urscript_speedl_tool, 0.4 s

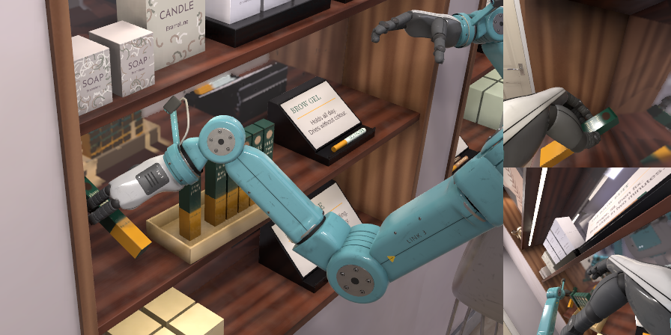R 300 517 1282, -46 15 -88, -88 -20 42, 96, tips 15 -12 123, 21 106 124, 4 106 125. L -208 678 987, -62 68 40, 55 0 84, 21, tips 16 -28 124, 21 -63 125, 4 -64 125. Camera 785, 2 52 85, 100 -4 0

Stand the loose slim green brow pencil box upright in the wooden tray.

speedl(in_tool([0.000, 0.000, 0.000, 0.00, 0.00, 0.00]), a=5) # right
rq_move(0) # right
set_thumb([0.000, 0.000, 0.000]) # right
set_index([0.000, 0.000, 0.000]) # right
set_middle([0.000, 0.000, 0.000]) # right
speedl(in_tool([0.020, 0.031, -0.105, 0.45, 0.69, -0.02]), a=5) # left
rq_move(238) # left
set_thumb([0.000, 0.000, 0.000]) # left
set_index([0.000, 0.000, 0.000]) # left
set_middle([0.000, 0.000, 0.000]) # left
